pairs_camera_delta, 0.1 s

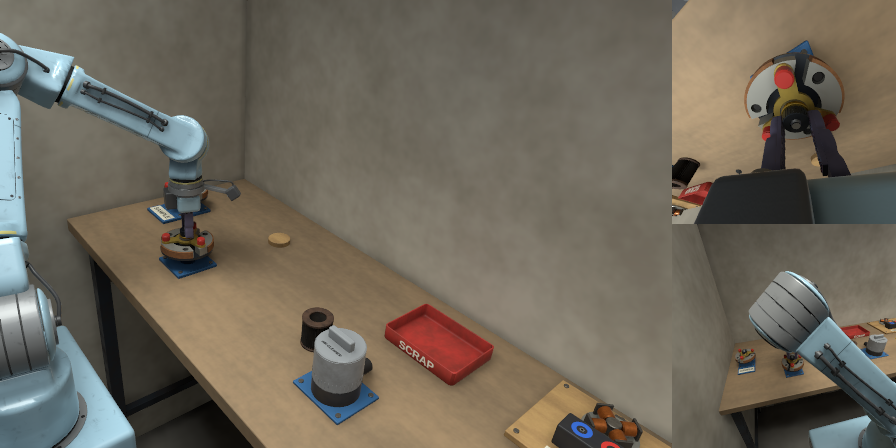R -304 13 1112, -8 89 45, -40 -45 80, 25. Camera 633, 9 -89 -46

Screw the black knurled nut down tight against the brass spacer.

position x=-2 y=+1 z=+3 rotation rx=+0.1 ry=-0.4 rz=+0.2 grip=+15
